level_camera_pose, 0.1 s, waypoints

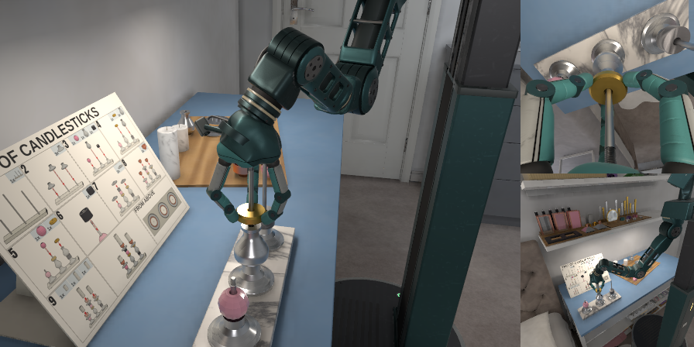R -13 359 591, 0 100 0, 90 0 44, 43, tips 0 -29 152, 27 15 152, -26 15 152. Base. Camera 1285, 0 45 89, 100 -1 0
R497590398500600500590500544043t500500500i500500500m500500500 B500500500

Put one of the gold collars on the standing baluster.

R497592398500600500590500544028t500511496i484490493m516492494
